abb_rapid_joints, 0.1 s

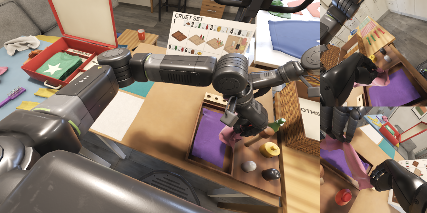R joints 77 43 -76 79 112 -74 -65, 508 -178 156, 0 0 -100, -7 100 0, 0, tips 15 44 122, 20 57 125, 4 54 125, -12 50 121, -28 53 109. L joints 77 9 -79 104 77 -65 0, 334 -146 192, 0 0 -100, 3 100 0, 0, tips 16 -45 122, 21 -58 126, 4 -54 124, -13 -52 122, -28 -53 110. Torso joints 291. Base. Head 20 54. Camera 81 23 609, 51 20 -84, 34 -94 -2
T_ROB_R: MoveAbsJ [77.5,43.0,-76.2,78.5,111.5,-73.8,-64.6], vmax, fine, tool0;
T_ROB_R: g_MoveTo 0.0;
T_ROB_R: Set_thumb [15.2,44.1,121.7];
T_ROB_R: Set_index [20.3,56.6,124.9];
T_ROB_R: Set_middle [3.9,53.7,124.7];
T_ROB_R: Set_ring [-12.1,50.5,121.1];
T_ROB_R: Set_little [-28.0,53.0,109.3];
T_ROB_L: MoveAbsJ [77.4,9.4,-78.6,103.8,77.3,-64.8,0.0], vmax, fine, tool0;
T_ROB_L: g_MoveTo 0.0;
T_ROB_L: Set_thumb [16.4,-44.9,121.7];
T_ROB_L: Set_index [21.3,-58.2,125.5];
T_ROB_L: Set_middle [4.1,-53.9,123.9];
T_ROB_L: Set_ring [-12.9,-52.2,122.1];
T_ROB_L: Set_little [-27.8,-53.2,109.5];
Set_torso [290.8];
Set_base [0.0,0.0,0.0];
Set_head [20.1,54.3];

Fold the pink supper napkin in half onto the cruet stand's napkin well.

T_ROB_R: MoveAbsJ [76.4,42.8,-76.3,78.5,111.0,-72.9,-65.1], vmax, fine, tool0;
T_ROB_R: Set_thumb [16.7,56.0,116.6];
T_ROB_R: Set_index [19.9,46.5,121.0];
T_ROB_R: Set_middle [4.2,49.1,122.5];
T_ROB_R: Set_little [-28.0,52.9,109.3];
T_ROB_L: MoveAbsJ [76.4,9.4,-79.3,103.8,76.2,-64.1,0.0], vmax, fine, tool0;
T_ROB_L: Set_thumb [17.4,-56.4,116.6];
T_ROB_L: Set_index [20.4,-46.5,121.2];
T_ROB_L: Set_middle [4.4,-52.1,123.1];
T_ROB_L: Set_ring [-12.8,-51.2,121.7];
T_ROB_L: Set_little [-27.7,-53.1,109.5];
Set_base [0.0,0.1,0.0];
Set_head [20.0,54.3];
